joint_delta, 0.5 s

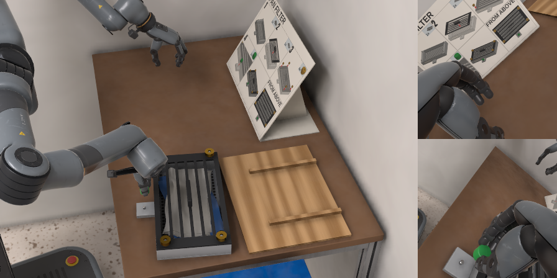R joints -39 88 7 135 103 -41 -56, 325 -292 96, -1 1 -100, 31 95 1, 13, tips 16 30 123, 25 61 126, 6 59 124, -13 42 57. L joints 66 69 -87 118 40 -48 67, 572 131 155, -1 2 -100, -95 33 2, 46, tips 17 -16 124, 26 -78 125, 6 -78 125, -15 -78 121. Torso joints 757. Base. Camera -22 -1448 1307, 32 68 -66, 90 -43 -1

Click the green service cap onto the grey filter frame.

R519501427495466544502487t504523492i499485494m500491496r500501499 L499501499502497500502501t500501500i500500500m500499499r500500500 T501 B500500500
